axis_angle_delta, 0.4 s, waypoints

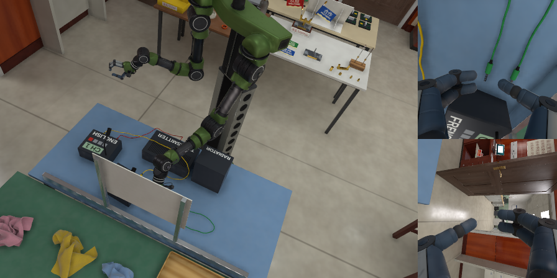R 528 -433 287, 87 -41 -26, 24 -11 96, 32, tips 0 -25 129, 12 24 131, -12 24 131. L 637 330 72, 1 -9 -100, 67 74 -6, 32, tips 0 25 130, 12 -24 131, -12 -24 131. Base. Camera 1063 1008 1631, -45 -43 -78, -81 57 16

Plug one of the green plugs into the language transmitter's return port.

right position: 0.0 0.0 0.0; thumb: 0.0 0.0 0.0; index: 0.0 -0.1 0.0; middle: 0.0 -0.1 0.0
left position: 0.1 0.7 -2.7; rotation: 0.40 -0.06 -0.92 4.1; gripper: 3.3; thumb: 0.0 0.0 0.0; index: 0.0 0.0 0.0; middle: 0.0 0.0 0.0
base: 0.0 0.0 0.0
